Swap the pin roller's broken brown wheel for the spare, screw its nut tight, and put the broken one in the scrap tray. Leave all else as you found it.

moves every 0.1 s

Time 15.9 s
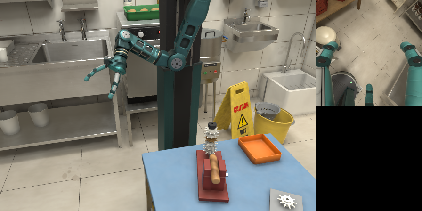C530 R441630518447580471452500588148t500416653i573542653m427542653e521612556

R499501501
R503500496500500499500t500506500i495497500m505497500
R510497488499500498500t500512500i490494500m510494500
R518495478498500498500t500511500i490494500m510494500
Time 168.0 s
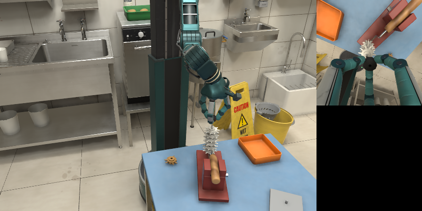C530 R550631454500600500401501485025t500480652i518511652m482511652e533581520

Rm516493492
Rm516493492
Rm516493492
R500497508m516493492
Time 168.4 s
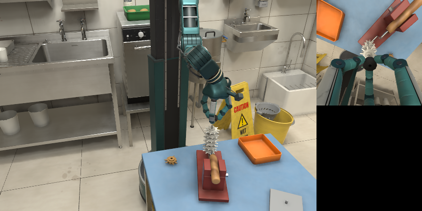C530 R551631455500600500401500485025t500480652i518511652m482511652e534584522

R497500502m516493492
Rm516493492
Rm516493492
Rm516493492
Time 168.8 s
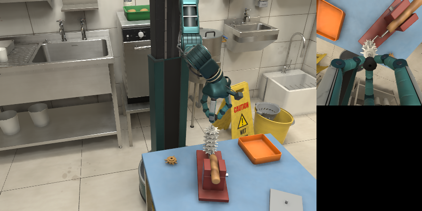C530 R551631456500600500401500485025t500480652i518511652m482511652e534584522

Rm516493492
Rm516493492
Rm516493492
Rm516493492
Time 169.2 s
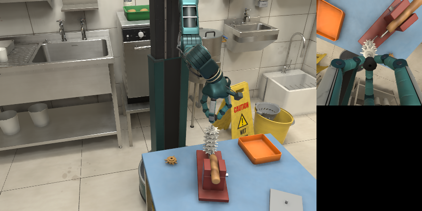C530 R551631456500600500401500485025t500480652i518511652m482511652e534584522

Rm516493492
Rm516493492
Rm516493492
Rm516493492
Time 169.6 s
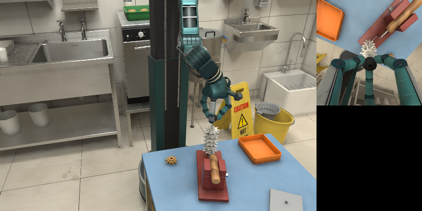C530 R551631456500600500401500485025t500480652i518511652m482511652e534584522

Rm516493492
R500501505m516493492
R500508505m516493492
R500513505m516493492
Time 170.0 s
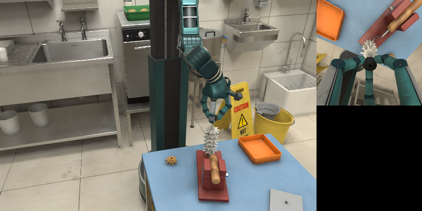C530 R551632456500600500401500485025t500480652i518511652m482511652e534585522

R500512505m516493492
R500508504m516493492
R500506503m516493492
R500506503m516493492
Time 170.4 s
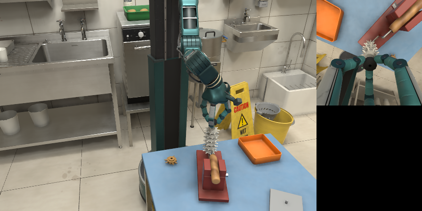C530 R551637457500600500401500485025t500480652i518511652m482511652e534586523

R500507504m516493492
R499506504t500511495m516493492
Rm516493492
R500500504m516494492
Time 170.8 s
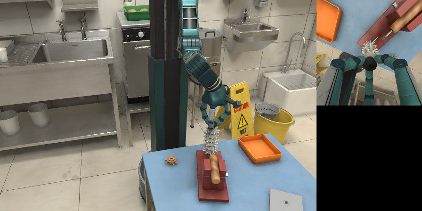C530 R551639457500600500401500485024t500481652i519511652m482510652e534586524

Rm516494492
Rm516494492
R500501503500509500500m515494492
R500501503500528500500m515494492
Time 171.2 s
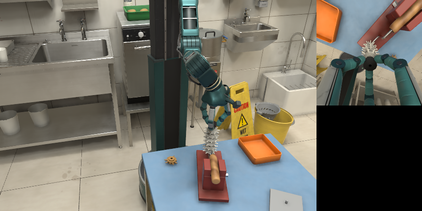C530 R551639457500600500400500490024t500481652i519511652m482510652e534587524

R500501503500543500500m516494492
R499501503500548500500m516494493
R499501503500548499500m515494493
R499501503499548499500m515494493
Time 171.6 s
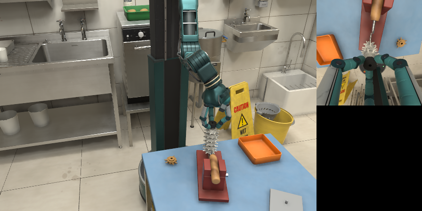C530 R551639456500600500416500554024t500480652i519511652m482510651e535596534

R499501503499549500500m515494493
R499501503500549500500m515494493
R499501503500539500500m515495493
R500501503499520500500i483490491m515495493
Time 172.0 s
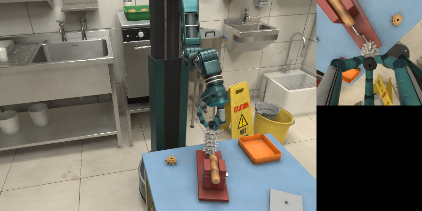C530 R551639456500600500463500593024t500480652i519511652m482510651e539601539

Rm515495493
R500500503500501500500i484490491m515495493
Rm515495493
Rt500506498i491495496m509497497
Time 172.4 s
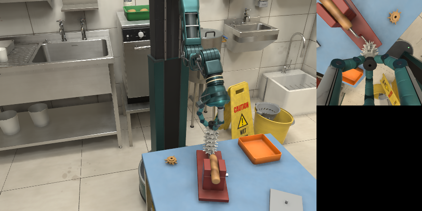C530 R551639456500600499473501596024t500480652i519511652m482510651e540601540

R499500504500499500500t500501500i499499500m501500500
R499500504500497500500t500499500i501500500m499500500
R499501504501495500500t500499500i501501500m499501500
R498501504501485500500t500499499i501501499m498501499
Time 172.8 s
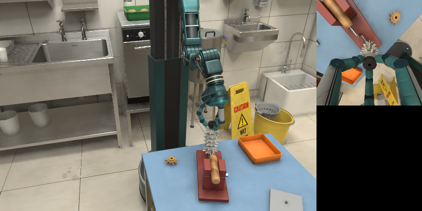C530 R551639457499600500469500595028t500478653i521512652m481511652e539601540

R498500503500465500500t500498499i502501500m497502500
R498500502500451500500t500498499m498501500
R498500501500446499500
R499499501500445499500
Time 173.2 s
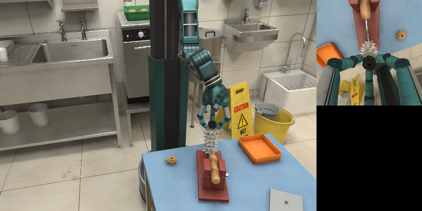C530 R551639457499600500418499557033t500475652i522513652m479512652e535597535

R499499501500445500500
R499499502501446500500t500499500m499501500
R500499503501446500500m498501501
R500498504500456499500
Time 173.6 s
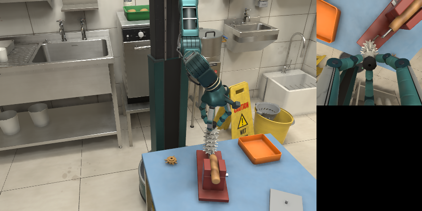C530 R551639457499600500403499478034t500474652i522513652m478513652e534585523

R500498505500478499500t500499501
R500498505500494499500
Ri501501500
hold
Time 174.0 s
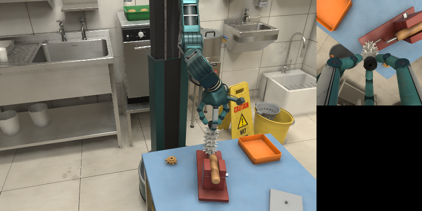C530 R551639457500600500409500458036t500473653i523513652m477513652e534581520

Rt500506500i496498500m504498500
R499500504
R499500504500501500500t500506500m504497500
R499500504t500506500i501500500m504497500
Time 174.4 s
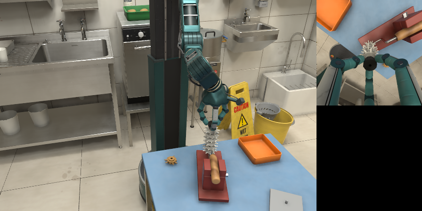C530 R551639457500600500409500459028t500479653i521512653m480511653e534581520

R499499504500501500500t500502499i498499499m501499499
R499499504500501500500t500506497i491495496m507496496
R499500504500502500500t500510494i485491493m513493493
R499499504500504500500t500511495m513493494
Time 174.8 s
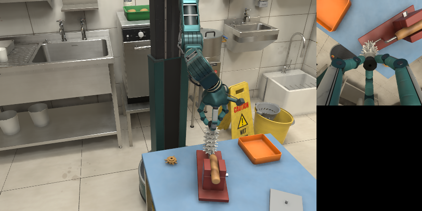C530 R551639457500600500408500461025t500480652i520511652m482510652e534581519

R499499503500514500500
R499499503499533500500
R498500502499548500500t500511495i485492493m513493493
R498500502500553500500t500513494i484491492m515492492
